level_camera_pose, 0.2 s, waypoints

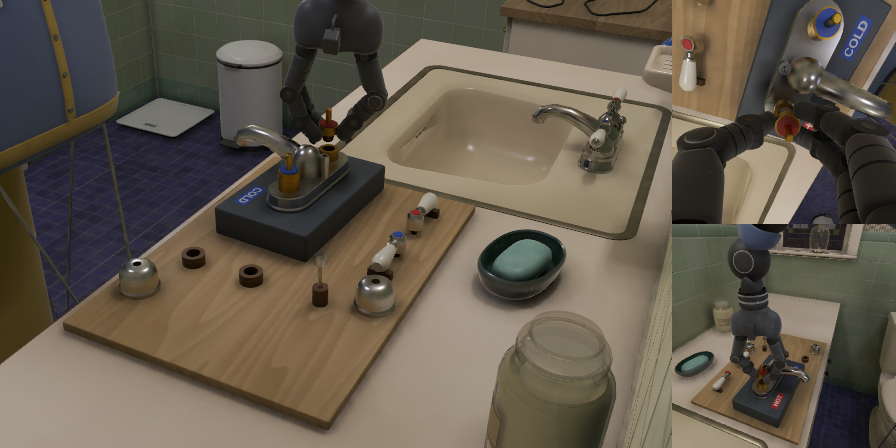R 5 422 951, -4 100 4, -98 -5 17, 15, tips 0 -19 176, 15 19 178, -15 19 178. Camera 543, 1 52 86, 100 -3 0
R501606488496600504402495517015t500500500i500500500m500500500

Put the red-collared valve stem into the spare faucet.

R502608488496600503402496517001t500513495i500489496m500489496
